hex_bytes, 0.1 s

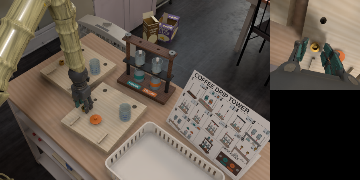R -238 1160 929, 0 100 0, 82 0 -57, 51. Base. Camera 2089, 1 75 67, 100 -2 0

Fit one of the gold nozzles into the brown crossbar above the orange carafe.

8057F982D7F68067F58BF800800800
